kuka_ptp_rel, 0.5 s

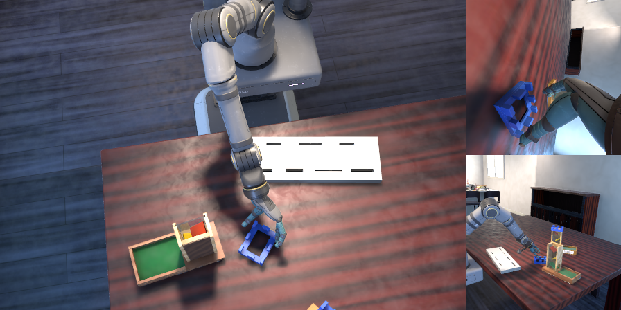R joints 40 42 34 108 -24 -12 -63, 597 -59 61, 51 -39 -77, 62 79 0, 81, tips 12 -10 103, 17 86 105, 3 89 105. Torso joints 503. Base. Camera 936 -139 1398, -39 3 -92, 14 99 -3

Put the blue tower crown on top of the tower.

PTP_REL {A1 -1.52, A2 5.66, A3 -2.35, A4 -3.80, A5 -3.80, A6 -1.69, A7 1.15}
